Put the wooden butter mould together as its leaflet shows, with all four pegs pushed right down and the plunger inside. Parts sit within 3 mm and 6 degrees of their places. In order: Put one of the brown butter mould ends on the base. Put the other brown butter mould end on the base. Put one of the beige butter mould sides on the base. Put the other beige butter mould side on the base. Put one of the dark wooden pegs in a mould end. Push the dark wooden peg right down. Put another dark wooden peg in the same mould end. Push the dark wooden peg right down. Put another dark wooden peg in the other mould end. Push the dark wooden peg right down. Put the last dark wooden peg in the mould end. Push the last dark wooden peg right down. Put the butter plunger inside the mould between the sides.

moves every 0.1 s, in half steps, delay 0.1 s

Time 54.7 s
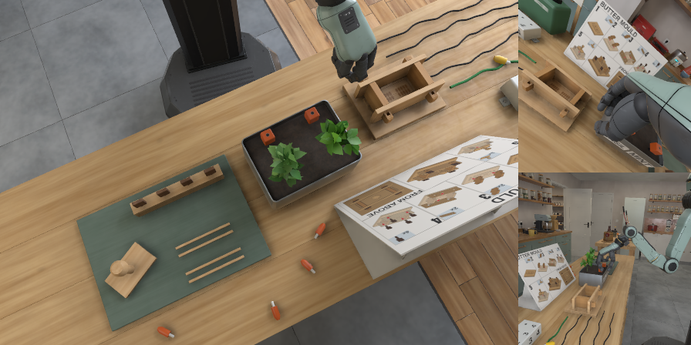C573 R541683367501600502552501415021t520536648i530576650m508576650r487548580e470676436

R404472466499502502500
R403474464
R403478462501504503500
R404484460
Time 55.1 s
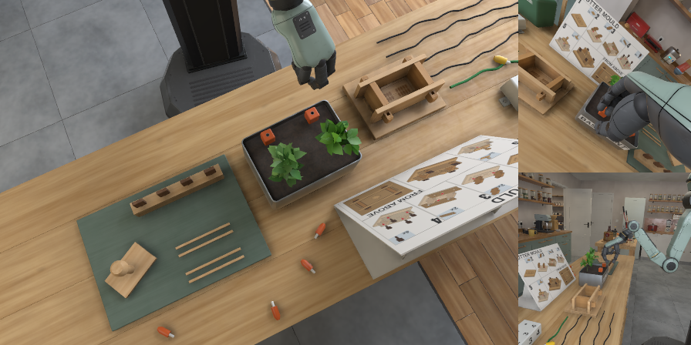C573 R520677360502600501551500414021t519536648i531576650m508577650r487548580e464677435

R403490455499502502500
R404496451499504502500
R408504448
R413512446499502502500
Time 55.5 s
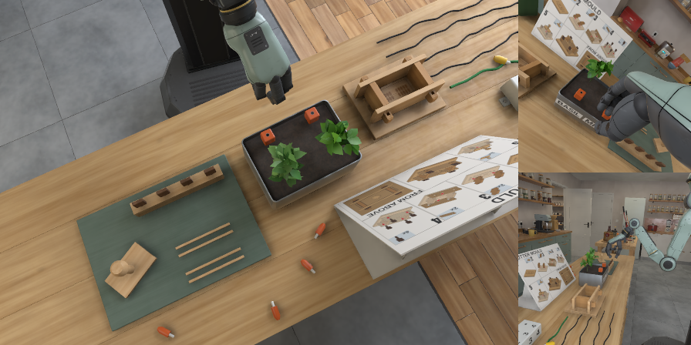C573 R499675350501600501549501413021t519536648i531576650m508577650r487548580e458677432

R416520441
R420524438
R423530434
R427534436
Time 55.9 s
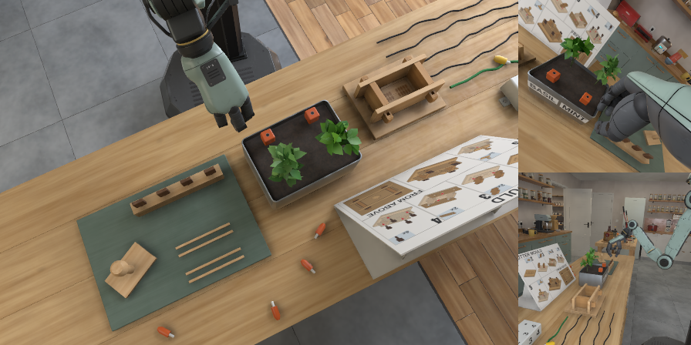C573 R480680337501600502549501413021t519536648i531576650m508577650r487548580e453676427

R429536434497500503500
R432540433
R434542432497500501500
R438544433
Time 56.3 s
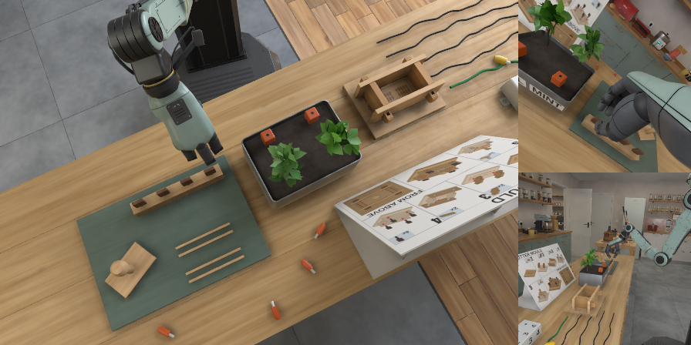C573 R464689322500600501549501413021t519536648i531576650m508577650r487548580e449674420

R444548439497500501500
R454552449
R473554468497500501500
R488552485
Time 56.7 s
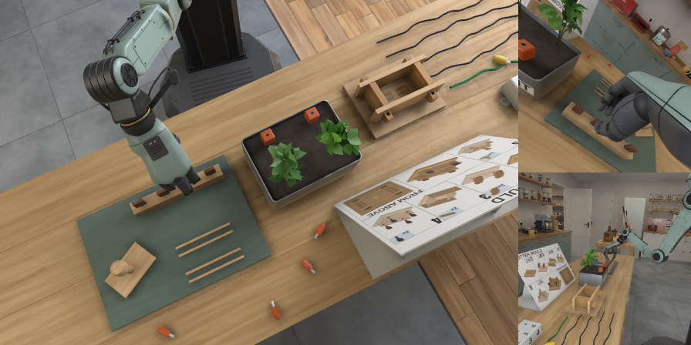C573 R452699310500600501550501413021t519536648i531576650m508577650r487548580e444671413

R499544497
R502532501
R502518501
hold
